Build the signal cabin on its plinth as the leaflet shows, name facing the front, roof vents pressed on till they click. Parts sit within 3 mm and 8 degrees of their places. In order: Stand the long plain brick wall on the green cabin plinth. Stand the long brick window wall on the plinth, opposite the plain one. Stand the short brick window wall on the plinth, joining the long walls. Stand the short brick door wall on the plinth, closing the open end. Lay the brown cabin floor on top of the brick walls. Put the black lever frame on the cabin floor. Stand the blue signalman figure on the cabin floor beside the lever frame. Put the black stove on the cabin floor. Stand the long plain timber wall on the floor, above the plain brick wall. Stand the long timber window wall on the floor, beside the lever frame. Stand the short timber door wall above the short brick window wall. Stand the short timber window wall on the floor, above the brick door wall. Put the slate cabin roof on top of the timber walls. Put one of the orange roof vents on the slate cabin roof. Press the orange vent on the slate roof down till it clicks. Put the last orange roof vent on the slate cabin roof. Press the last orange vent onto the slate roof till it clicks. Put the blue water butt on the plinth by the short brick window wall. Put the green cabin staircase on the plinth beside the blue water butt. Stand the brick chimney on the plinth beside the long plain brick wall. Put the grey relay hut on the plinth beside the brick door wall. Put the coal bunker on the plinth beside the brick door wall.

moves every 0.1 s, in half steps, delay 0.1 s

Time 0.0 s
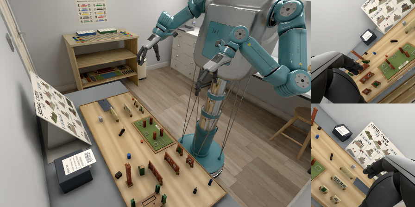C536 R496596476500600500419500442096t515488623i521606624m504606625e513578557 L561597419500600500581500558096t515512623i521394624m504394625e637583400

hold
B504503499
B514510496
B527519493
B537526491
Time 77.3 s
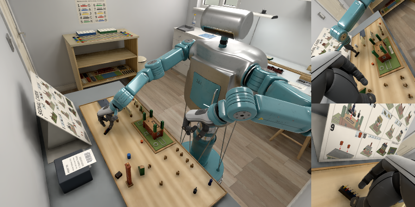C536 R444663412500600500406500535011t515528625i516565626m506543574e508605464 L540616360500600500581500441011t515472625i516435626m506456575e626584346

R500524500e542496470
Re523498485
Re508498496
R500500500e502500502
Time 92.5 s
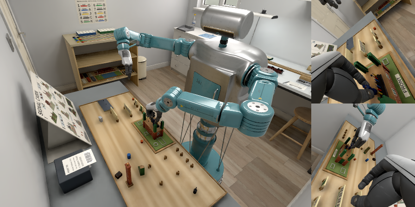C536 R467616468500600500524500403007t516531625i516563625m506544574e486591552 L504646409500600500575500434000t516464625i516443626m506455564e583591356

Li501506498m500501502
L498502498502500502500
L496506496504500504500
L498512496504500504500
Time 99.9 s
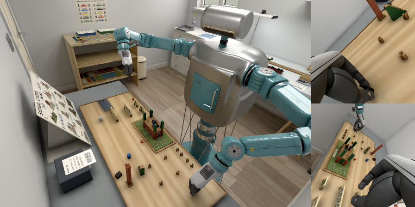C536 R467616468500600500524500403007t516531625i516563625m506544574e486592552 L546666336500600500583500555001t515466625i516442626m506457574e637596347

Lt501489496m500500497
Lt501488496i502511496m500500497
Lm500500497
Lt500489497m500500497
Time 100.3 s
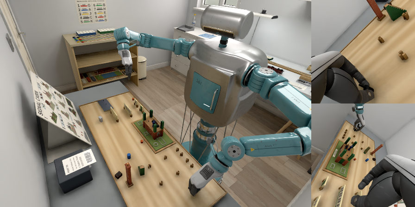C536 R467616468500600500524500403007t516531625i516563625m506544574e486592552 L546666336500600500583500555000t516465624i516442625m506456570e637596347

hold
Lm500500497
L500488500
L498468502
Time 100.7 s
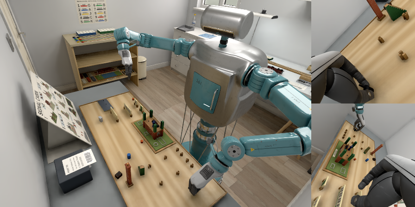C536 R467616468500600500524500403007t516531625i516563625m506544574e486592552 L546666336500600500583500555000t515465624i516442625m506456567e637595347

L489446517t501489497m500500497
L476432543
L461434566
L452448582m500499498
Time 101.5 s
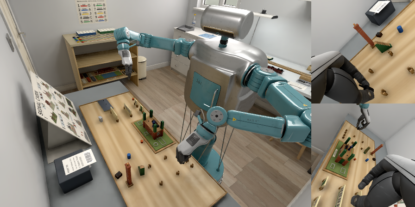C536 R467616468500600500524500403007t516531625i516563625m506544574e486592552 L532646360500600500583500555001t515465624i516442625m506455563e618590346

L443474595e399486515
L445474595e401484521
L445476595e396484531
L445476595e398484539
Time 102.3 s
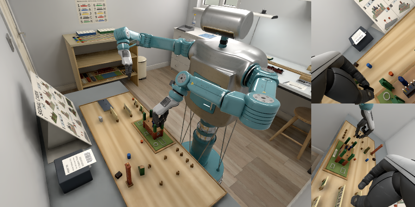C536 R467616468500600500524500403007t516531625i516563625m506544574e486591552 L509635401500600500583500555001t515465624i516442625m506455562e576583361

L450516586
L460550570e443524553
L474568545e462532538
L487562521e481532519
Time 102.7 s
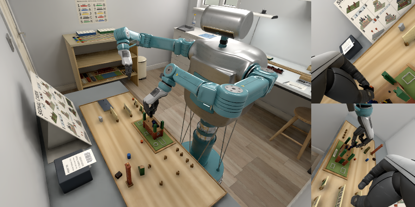C536 R467616468500600500524500403007t516531625i516563625m506544574e486592552 L499641417500600500583500555001t515465624i516442625m506455562e563587373

L498540506
L500518502
L500504500
hold
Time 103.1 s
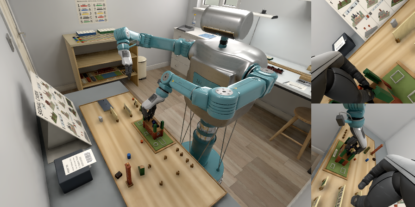C536 R467616468500600500524500403007t516531625i516563625m506544574e486592552 L498648419500600500583500555001t515465624i516442625m506455562e563590374

hold
L500506498
L500510498498500500500
L500512498
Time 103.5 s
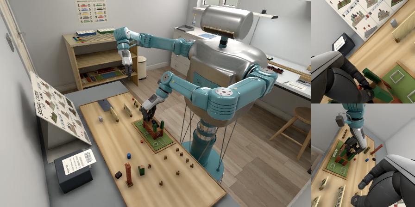C536 R467616468500600500524500403007t516531625i516563625m506544574e486592552 L498649418500600499583500555001t515465624i516442625m506455562e563591374

L500512500498500500500
hold
hold
hold
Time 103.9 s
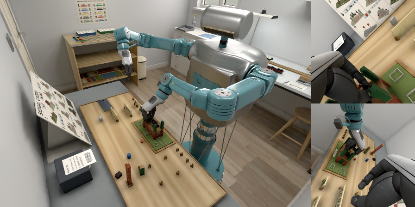C536 R467616468500600500524500403007t516531625i516563625m506544574e486592552 L498651418500600499583501555003t515466625i516441626m506455562e562592374

Lt501494498i501505498
Lt499500500i500501500
Lt500501500i500499500
Lt500502500i500499500
Lt500502500i500498500
Lt500503500i499497500
Lt500504500i499496500
Lt500503500m500500502
Lm500501507
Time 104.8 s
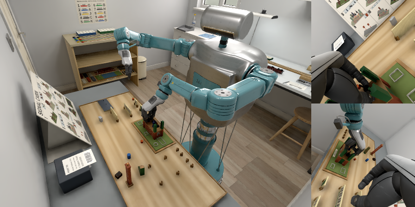C536 R467616468500600500524500403007t516531625i516563625m506544574e486592552 L498651418500600499583501555008t515470625i515437626m506455562e562592374

Lm500501505
L498492500m500501508
L498478500
L500468500m500500505
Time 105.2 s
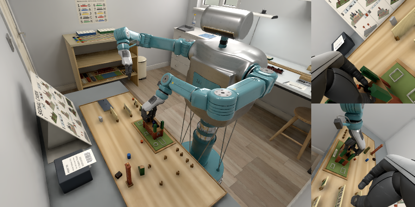C536 R467616468500600500524500403007t516531625i516563625m506544574e486592552 L498650418500600499583501555009t515471625i515436626m506457570e562591374

L500468500
L500476500
L500488500m500500501
hold
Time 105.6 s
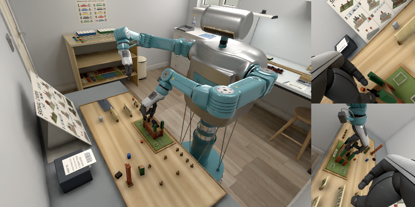C536 R467616468500600500524500403007t516531625i516563625m506544574e486592552 L498644418500600499583501555009t515471625i515436626m506457574e563588374

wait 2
Rt499495501i500506502m500500505
Rt499482502i500519502m499505522
Rt499468501i500531501m498528544
Rt500464498i504533498m499551544
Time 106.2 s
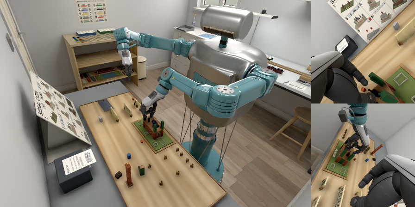C536 R467616468500600500524500403025t515521626i516576628m505545589e486592552 L498644418500600499583501555009t515471625i515436626m507457574e563588374

Rt501473496i504523496m499551526
Ri504511497m500537507
Ri503506498m500519500
hold
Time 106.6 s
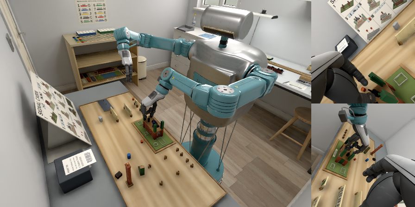C536 R467616468500600500524500403096t515489623i520602625m504601625e486592552 L498644418500600499583501555009t515471625i515436626m507457574e563588374

Ri501504499m500503500
hold
R498502498500502500500t500510501i500497500m500495500 L502494496t500502500i500498500
R494508494500508500500t500516502i500489501m500490500 L511480487500502500500
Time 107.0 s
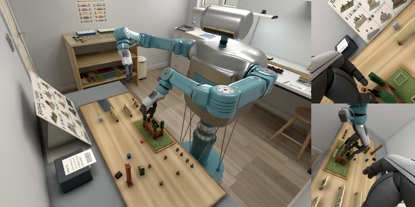C536 R467616468500600500524500403096t515488623i521605624m504606625e486592552 L498644418500600499583501555009t515471625i515436626m507457574e563588374

R491516488500516500500t500516501i500486501m500488500 L519470475500506500500e527476471
R485522481500526500500t500514500i500488500m500488500 L526470463500512500500
R481528479500532500500t500512500i500489500m500488500 L528474459500520500500
R479532475500536500500t500513500i500489500m500488500 L526480463500528500500
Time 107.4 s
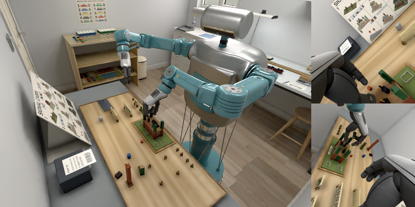C536 R465620465500600500510500400068t516507624i521589626m504592625e486593551 L502639413500600498587501550012t515473625i515434626m507457574e571584366

R477532475500536500500t500513500i500489500m500488500 L526482463500534500500
R477532475500536502500t500511500i500488500m500488500 L530480457500538500500
R477532475500536502500t500509500i500488500m500488500 L537478448502538500500
R479532473500536500500t500509500i500487500m500488500 L543476442502538498500
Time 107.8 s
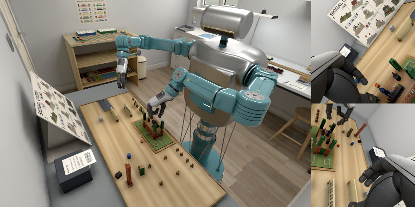C536 R460627460500600500484500401039t515522624i521575626m504576625e485594549 L508634404499600498596501527012t515473625i515434626m507457574e585584356

R477532473500536500500t500508500i500494500m500488500 L545474438500536498500e592494458
R477532475500536502500t500503500i500494500m500495500 L545474436500536500500e594490467
R477532477500536502500t500503500m500495500 L545474436500538500500
R481530477498536500500t500503499i500495499m500499499 L545474436500538498500
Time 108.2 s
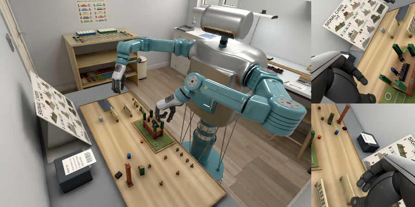C536 R455633454500600501458500409021t515529625i521565626m504565625e483596545 L518629391499600499600501500012t515473625i515434626m507457574e605583348

R481528479498536500500t499500500i500499500m500499500 L545474436500538498500
R483524481500536502500t500501500m500499500 L543474436500538498500
R485522485500536502500 L545474436500538500500
R489520485500536500500t500501500 L545474436500538500500
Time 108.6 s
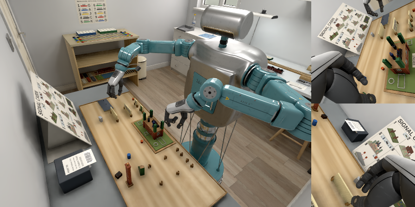C536 R451639450500600500436500423017t515531624i521563626m504563625e482599539 L527623378499600500596501473012t515473625i515434626m507457574e619584346

R487522485500534500500e493502470 L545476436500538498500
R481532479500530500500 L543476438500536498500
R479538475500524500500 L539478446500532498500
R483540479500516500500 L528484459500524498500
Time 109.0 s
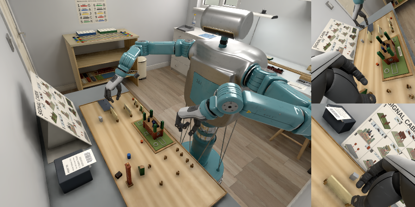C536 R448645446500600500420500440016t515531624i521563626m504562625e481601532 L536618365499600500586501449012t515473625i515434626m507457574e626586346

R489532487500508502500 L517490475498516500500
R494516496 L509496488498508500500
R498504498
R500500500500500500500
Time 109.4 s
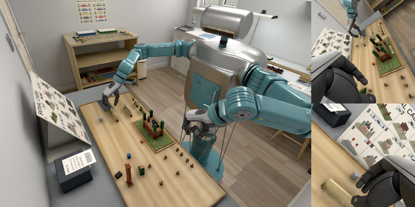C536 R446650444500600500417500444016t515531624i521563626m504562625e481603530 L540616360499600500581501441012t515473625i515434626m507457574e626586346

hold
R500500500
R504508494
R509520488
R511534485
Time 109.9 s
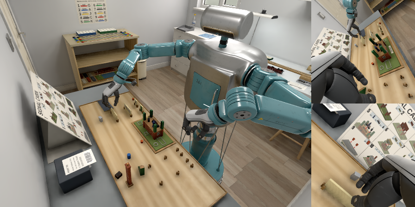C536 R446651443500600500417500444016t515531624i521563626m504562625e481604529 L540616360500600500581500441012t515473625i515434626m507457574e626586346

R509540486
R506540490
R502532496
R500520500
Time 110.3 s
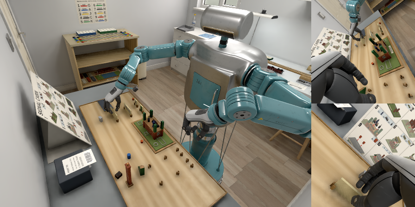C536 R448659441500600500417500444016t515531624i521563626m504562625e481607527 L540616360500600500581500441012t515473625i515434626m507457574e626586346

R500508500
hold
Rt500501500i500497500m500498500
Rt500505500i500494500m500495500
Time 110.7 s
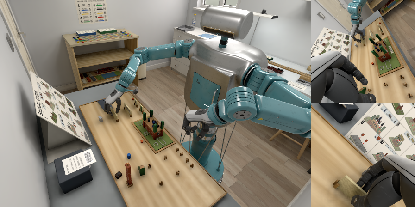C536 R448661441500600500417500444016t515531624i521563626m504562625e482608527 L540616360500600500581500441012t515473625i515434626m507457574e626586346

Ri500493500
Rt500505500i500493499m500495500
Rt500504500i500493499m500495500
Rt500504500m500495500
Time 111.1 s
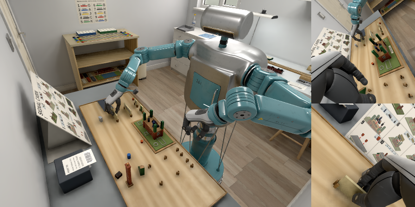C536 R448661441500600500417500444004t515536624i521555626m504557625e482608527 L540616360500600500581500441012t515473625i515434626m507457574e626586346

Ri500499500m500495500
Rt500504499i499497499m500499499
Rt501509496i499494497m500499498
Rt501513495i499491496m500497497
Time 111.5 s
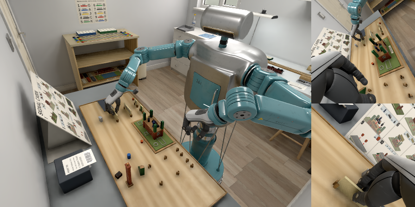C536 R448661441500600500417500444001t515538624i521553626m504554625e482608527 L540616360500600500581500441012t515473625i515434626m507457574e626586346

hold
Ri499491497
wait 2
R500482500
R504462500
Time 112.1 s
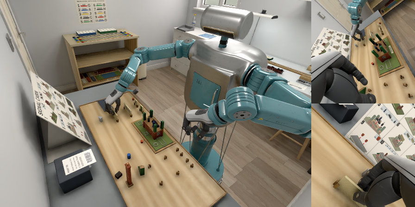C536 R448660441500600500417500444000t515539624i520553626m504554625e482608527 L540616360500600500581500441012t515473625i515434626m507457574e626586346

R519448489e494472494
R539444478
R562444463502500502500
R576448454
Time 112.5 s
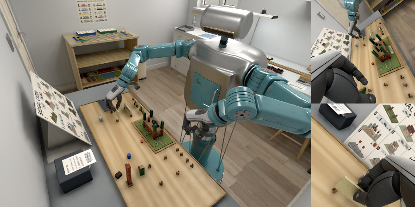C536 R453650438500600500417500445000t515539624i520553625m504554625e480603524 L540616360500600500581500441012t515473625i515434626m507457574e626586346

R583454450502500504500
R585456450
R585456450500500502500e505478434
R585456450500500502500e507472430
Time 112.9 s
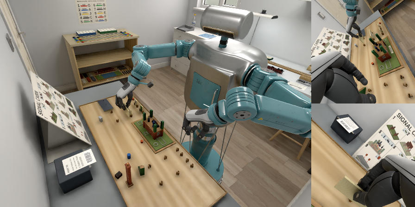C536 R471640427497600501417498445000t515539624i520553625m504554625e481599511 L540616360500600500581500441012t515473625i515434626m507457574e626586346

R587458450502500502500e512472428
R587458450502500504500
R585462450
R578474454500500502500
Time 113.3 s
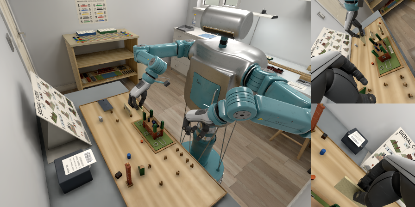C536 R489631417494600501417496445000t515539624i520553625m504554625e484594495 L540616360500600500581500441012t515473625i515434626m507457574e626586346

R558494465502500502500
R535510478
R516512491
hold
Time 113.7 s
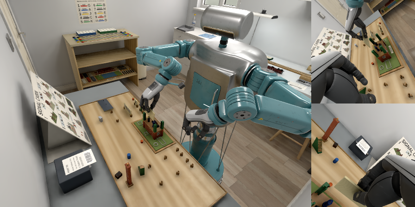C536 R499630410493600502417496445000t515539624i520553625m504554625e488594487 L540616360500600500581500441012t515473625i515434626m507457574e626586346

hold
hold
R500504500496500498500
R498508500494500496500
R498508500496500496500
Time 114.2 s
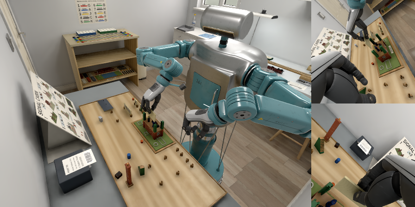C536 R500631410494600500417495445000t515539624i520553625m504554625e488595488 L540616360500600500581500441012t515473625i515434626m507457574e626586346

R498508498496500496500
R500508498
R500508500
R500506500
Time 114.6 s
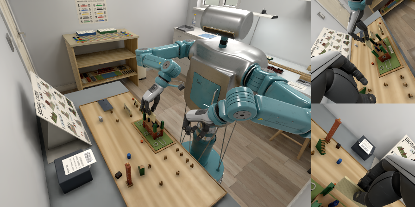C536 R499633410497600498417496445000t515539624i520553625m504554625e487596489 L540616360500600500581500441012t515473625i515434626m507457574e626586346

R500506500
R500506498
R502504498t501512496i500490496m500498500
R500502500498500498500
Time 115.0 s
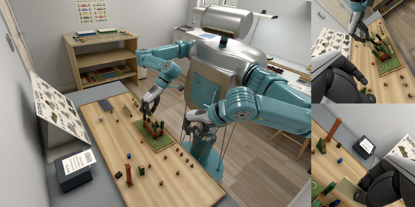C536 R499634410497600498417496445000t515539624i520553625m504554625e488597489 L540616360500600500581500441012t515473625i515434626m507457574e626586346

R500504502494500496500
R498508504494500496500
R498508504494500498500
hold
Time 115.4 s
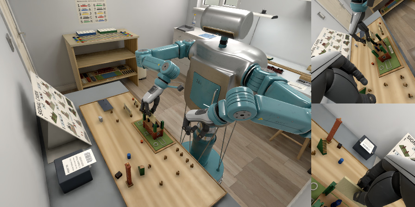C536 R499635410499600495417496445000t515539624i521553625m504554626e487599491 L540616360500600500581500441012t515473625i515434626m507457574e626586346

R500502500
hold
hold
hold
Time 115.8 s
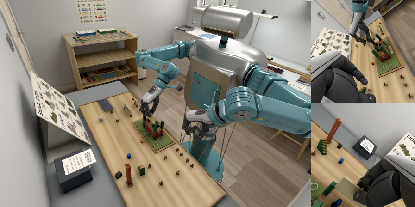C536 R499635410499600494417496445000t515539624i521553625m504554626e486599491 L540616360500600500581500441012t515473625i515434626m507457574e626586346

R500514500e500500500
R500530500500500502500
R500538500500500504500
R502540500
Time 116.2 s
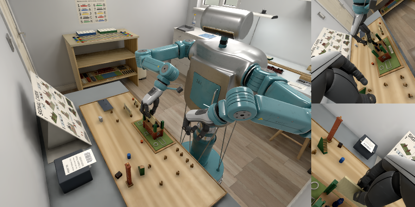C536 R499639410498600494417495445000t515539624i521553625m504554626e487601491 L540616360500600500581500441012t515473625i515434626m507457574e626586346

R502534500500500502500
R500524500
R500512500
hold
